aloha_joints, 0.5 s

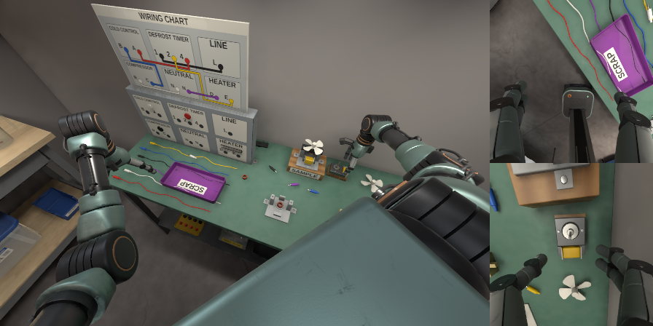R joints -2 63 54 69 -73 21, 335 -714 936, 0 0 -100, 58 -81 0, 73, tips 0 -46 146, 12 45 146, -12 45 147. L joints 46 -14 65 -11 -112 96, 619 116 1078, 0 0 -100, 0 -100 0, 126, tips 0 75 145, 12 -74 147, -12 -74 147. Torso joints 867. Base. Camera 119 -41 1621, 53 -31 -79, -51 -86 0
[0.807, -0.251, 1.138, -0.187, -1.955, 1.684, 1.00, 0.000, 0.075, 0.145, 0.012, -0.074, 0.147, -0.012, -0.074, 0.147, -0.027, 1.108, 0.942, 1.206, -1.278, 0.369, 0.58, 0.000, -0.046, 0.146, 0.012, 0.045, 0.146, -0.012, 0.045, 0.147, 0.867, 0.000, 0.000, 0.000]

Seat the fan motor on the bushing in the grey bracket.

[0.807, -0.252, 1.140, -0.187, -1.956, 1.683, 1.00, 0.000, 0.075, 0.145, 0.012, -0.074, 0.147, -0.012, -0.074, 0.147, 0.129, 0.973, 0.746, 1.044, -1.239, 0.256, 0.59, 0.000, -0.046, 0.146, 0.012, 0.045, 0.146, -0.012, 0.044, 0.146, 0.867, 0.000, 0.000, 0.000]
